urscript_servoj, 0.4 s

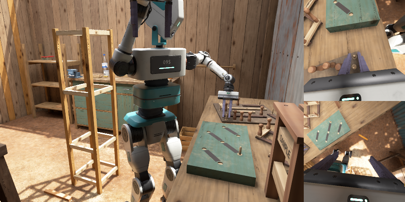R joints 164 -18 147 62 25 112 160, 405 -241 544, 0 0 -100, 0 -100 0, 128. L joints 86 126 -115 124 -75 48 -66, 236 419 40, 32 -38 -87, -76 -64 0, 26. Torso joints 368. Base. Camera 1126 -659 515, -83 48 -27, 50 87 -1
servoj([2.8673, -0.3148, 2.5590, 1.0899, 0.4423, 1.9480, 2.7897]) # right
rq_move(0) # right
servoj([1.4947, 2.1970, -2.0157, 2.1644, -1.3014, 0.8385, -1.1564]) # left
rq_move(204) # left
set_torso([0.368])
set_base([0.000, 0.000, 0.0000])

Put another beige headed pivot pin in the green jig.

rq_move(255) # left
